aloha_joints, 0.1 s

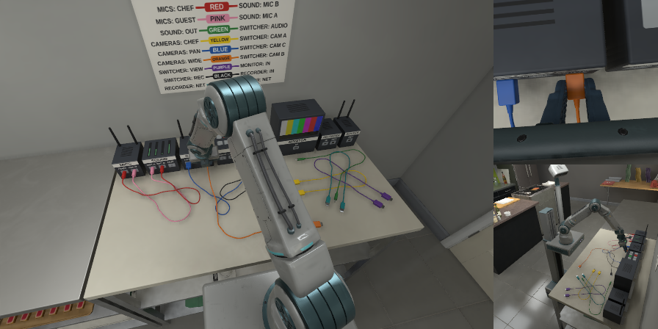R joints -16 46 5 98 -47 17 63, 659 178 54, 43 -2 -90, -1 -100 1, 20. Torso joints 588. Base. Camera 1 135 738, 66 -13 -74, -20 -98 0
[-0.285, 0.799, 0.083, 1.717, -0.823, 0.297, 1.092, 0.18, 0.588, 0.000, 0.000, 0.000]

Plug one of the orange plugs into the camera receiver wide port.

[-0.289, 0.799, 0.079, 1.716, -0.821, 0.299, 1.099, 0.32, 0.588, 0.000, 0.000, 0.000]
